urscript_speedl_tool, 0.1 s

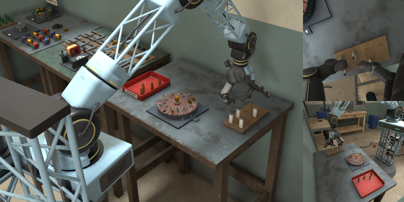R 302 905 1353, 0 100 0, 93 0 36, 27, tips 0 -26 158, 30 122 159, 0 24 160, -30 125 157. Camera 1814, -4 54 84, 100 7 0

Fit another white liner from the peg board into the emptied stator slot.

speedl(in_tool([-0.010, 0.007, 0.022, 0.00, 0.00, 0.00]), a=5)
rq_move(210)
set_thumb([0.000, 0.000, 0.000])
set_index([0.000, 0.000, 0.000])
set_middle([0.000, 0.000, 0.000])
set_ring([0.000, 0.000, 0.000])
